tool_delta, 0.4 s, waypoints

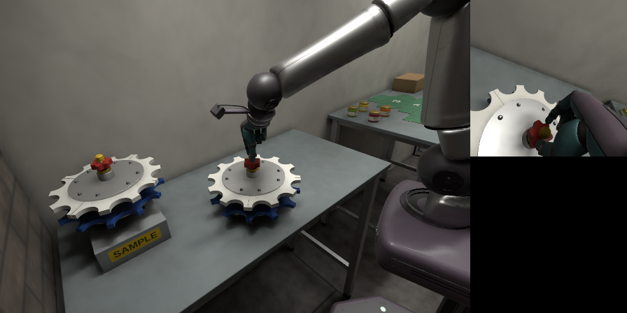R 16 342 628, 0 100 0, -18 0 98, 16, tips 15 25 125, 15 68 126, 7 43 73, -10 41 65, -21 39 59. Base. Camera 1374, -4 48 88, 100 8 0

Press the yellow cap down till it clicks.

R496485482500500500499t500500500i500499500m500501501r500499501l500500501
